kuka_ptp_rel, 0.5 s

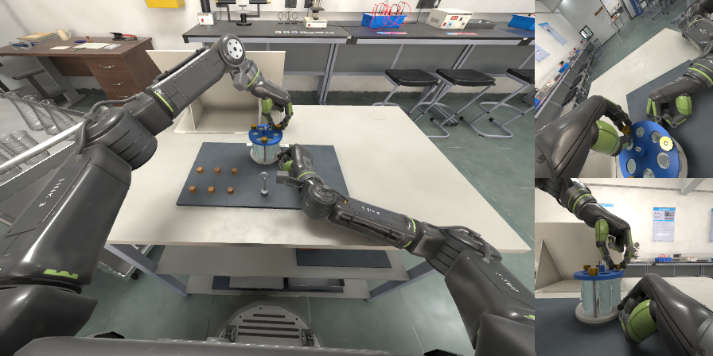R joints 49 33 -71 115 -20 -61 115, 547 -19 876, 62 54 -57, 78 -32 54, 0, tips 21 44 81, 17 51 125, 6 43 74, -10 41 66, -22 39 60. L joints 91 13 -72 51 108 -73 -43, 596 -7 962, 1 -9 -100, -19 98 -9, 11, tips 15 -34 124, 24 -60 126, 6 -59 126, -10 -43 56, -22 -41 51. Torso joints 308. Base. Head 2 48. Camera 95 5 1275, 67 3 -74, 4 -100 0

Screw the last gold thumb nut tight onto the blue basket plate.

R: GRIP(0.3)
L: PTP_REL {A1 -0.03, A2 -0.54, A3 0.49, A4 -0.94, A5 0.07, A6 -0.71, A7 -1.01}
L: GRIP(17.7)
L: SET_thumb({thumb_x 0.1, thumb_y 2.7, thumb_z 0.3})
L: SET_index({index_x 0.1, index_y -2.6, index_z 0.3})
L: SET_middle({middle_x 0.0, middle_y -2.3, middle_z 0.1})
